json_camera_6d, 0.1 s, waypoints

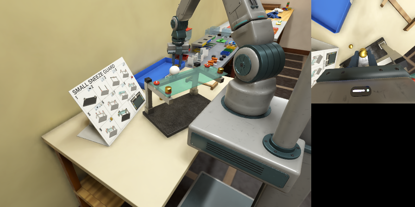R 119 -219 1080, 0 81 58, 100 -5 6, 25. Base. Camera 630, -2 -83 -56
{"arm": {"position": [0.119, -0.219, 1.080], "rotation": [-0.075, -0.581, 0.811, 0.997, -0.047, 0.059], "gripper": 0.025}, "base": [0.000, 0.000, 0.000]}

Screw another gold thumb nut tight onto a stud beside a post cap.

{"arm": {"position": [0.181, -0.236, 1.029], "rotation": [-0.467, -0.515, 0.719, 0.884, -0.276, 0.377], "gripper": 0.001}, "base": [0.000, 0.000, 0.001]}
